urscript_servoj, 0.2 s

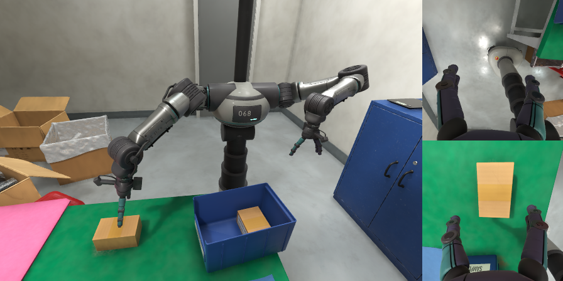R joints 112 5 -47 66 -138 52 -54, 399 -411 897, 7 -21 -98, -99 -9 -5, 83, tips 0 -50 96, 8 49 97, -8 49 97. L joints 129 51 57 126 109 76 -24, 270 170 951, 0 0 -100, 0 -100 0, 83, tips 0 50 96, 8 -49 97, -8 -49 97. Torso joints 293. Camera 808 -233 1322, -86 12 -49, 13 99 1
servoj([1.9585, 0.0924, -0.8256, 1.1542, -2.4105, 0.9057, -0.9492]) # right
rq_move(0) # right
set_thumb([0.000, -0.050, 0.096]) # right
set_index([0.008, 0.049, 0.097]) # right
set_middle([-0.008, 0.049, 0.097]) # right
servoj([2.2480, 0.8949, 0.9964, 2.2058, 1.8942, 1.3257, -0.4207]) # left
rq_move(0) # left
set_thumb([0.000, 0.050, 0.096]) # left
set_index([0.008, -0.049, 0.097]) # left
set_middle([-0.008, -0.049, 0.097]) # left
set_torso([0.293])

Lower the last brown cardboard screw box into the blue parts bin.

servoj([1.8976, 0.1479, -0.8501, 1.0608, -2.4007, 0.9390, -0.8725]) # right
rq_move(2) # right
